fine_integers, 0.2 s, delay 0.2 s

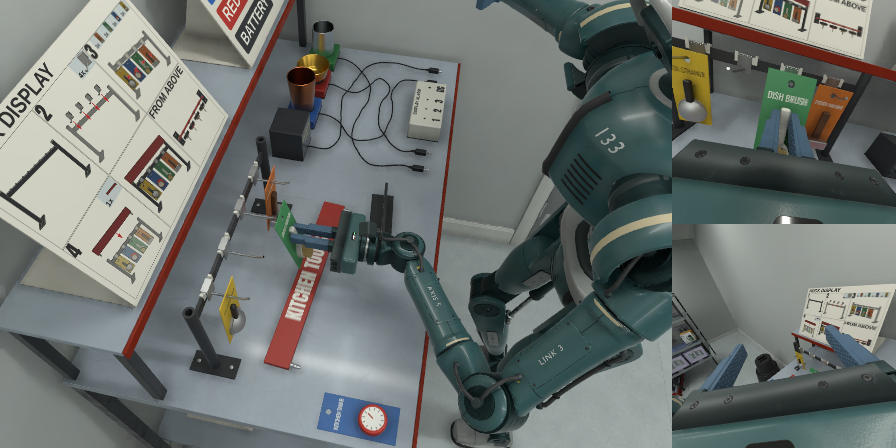R 368 -78 570, 64 76 -7, 76 -64 0, 110. L 574 86 142, 100 -4 1, -4 -100 1, 13. Base. Camera 419 626 954, 9 -57 -81, -99 -16 0
36797,-7812,56962,-17714,-8191,-16484,11000,57397,8618,14244,21822,-350,22063,1316,0,0,0

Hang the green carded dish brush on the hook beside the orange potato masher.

36790,-7819,56967,-17711,-8191,-16486,11000,58492,8440,14157,21929,-474,22010,892,-1,1,0
